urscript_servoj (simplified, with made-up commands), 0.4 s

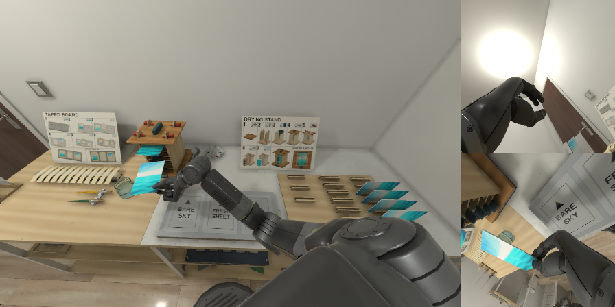R joints 27 6 -27 101 37 -80 151, 506 40 182, 47 87 -14, 2 -17 -99, 0, tips 14 40 124, 23 52 126, 7 53 125, -10 43 56, -22 42 51. L joints -5 21 33 77 -12 51 30, 437 534 203, 98 18 0, -3 15 -99, 13, tips 15 -33 124, 24 -61 126, 6 -61 125, -10 -40 66, -22 -39 60. Torso joints 392. Base. Head -29 42. Camera 64 -38 671, 65 -36 -67, -48 -88 0
right: servoj([0.4633, 0.0964, -0.4690, 1.7683, 0.6371, -1.3961, 2.6423])
right: rq_move(255)
right: set_thumb([0.014, 0.040, 0.124])
right: set_index([0.023, 0.052, 0.126])
right: set_middle([0.007, 0.053, 0.125])
right: set_ring([-0.010, 0.043, 0.056])
right: set_little([-0.022, 0.042, 0.051])
left: servoj([-0.0937, 0.3641, 0.5709, 1.3514, -0.2049, 0.8879, 0.5277])
left: rq_move(220)
left: set_thumb([0.015, -0.033, 0.124])
left: set_index([0.024, -0.061, 0.126])
left: set_middle([0.006, -0.061, 0.125])
left: set_ring([-0.010, -0.040, 0.066])
left: set_little([-0.022, -0.039, 0.060])
set_torso([0.392])
set_base([0.000, 0.000, 0.0000])
set_head([-0.4996, 0.7295])

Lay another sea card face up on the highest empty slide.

right: servoj([0.4710, -0.0287, -0.5245, 1.6610, 0.5253, -1.2569, 2.8212])
right: set_thumb([0.016, 0.054, 0.119])
right: set_index([0.022, 0.043, 0.122])
right: set_middle([0.006, 0.047, 0.122])
right: set_ring([-0.011, 0.042, 0.056])
right: set_little([-0.022, 0.041, 0.051])
left: servoj([-0.0942, 0.3625, 0.5701, 1.3530, -0.2059, 0.8885, 0.5263])
left: rq_move(221)
left: set_thumb([0.015, -0.032, 0.124])
left: set_index([0.023, -0.061, 0.126])
left: set_little([-0.021, -0.039, 0.060])
set_torso([0.393])
set_base([0.000, 0.000, 0.0001])
